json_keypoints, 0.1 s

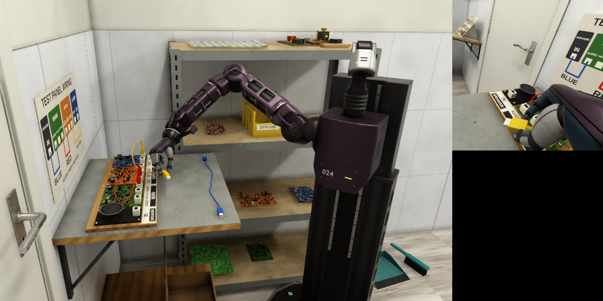R 376 -489 947, 30 35 -89, 95 -19 24, 7, tips 14 23 105, 13 49 105, 5 37 55, -9 36 49, -18 34 44. Base. Camera 1093 264 1434, -76 -53 -37, -58 81 2
{"arm": {"points": [339.8, -530.2, 1053.9, 362.8, -486.0, 943.9, 388.4, -491.2, 950.5], "thumb": [13.8, 23.1, 104.6], "index": [13.5, 48.5, 105.5], "middle": [5.5, 36.9, 54.8], "ring": [-8.9, 35.6, 48.8], "little": [-18.2, 34.2, 44.2]}, "base": [0.0, 0.0, 0.000]}

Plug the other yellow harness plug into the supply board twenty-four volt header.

{"arm": {"points": [331.1, -539.6, 1065.7, 356.2, -516.7, 950.1, 375.3, -517.1, 955.9], "thumb": [13.9, 30.7, 102.8], "index": [14.4, 41.3, 103.2], "middle": [5.5, 37.4, 56.0], "ring": [-9.0, 35.7, 48.9], "little": [-17.7, 33.9, 43.7]}, "base": [0.1, 0.0, 0.000]}
